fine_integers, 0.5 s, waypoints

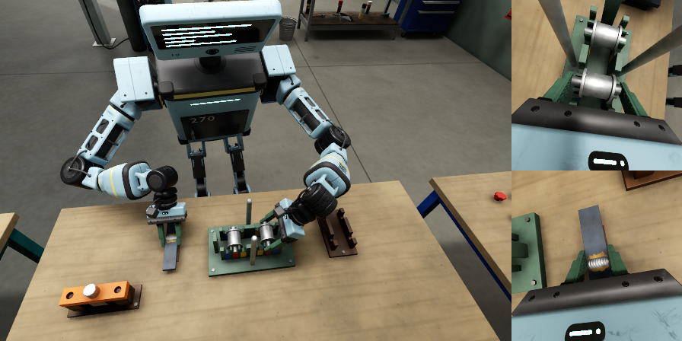R 519 -216 24, 60 -7 -80, -12 -99 -1, 38. L 594 77 85, -6 -61 -79, -99 12 -1, 82. Base. Camera 919 -72 797, -62 19 -76, 25 97 4
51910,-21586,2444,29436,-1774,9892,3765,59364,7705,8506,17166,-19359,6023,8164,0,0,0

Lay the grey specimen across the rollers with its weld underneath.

51915,-21629,2414,29474,-1645,9826,0,59367,7769,7394,17136,-19312,6017,7164,-1,-30,0
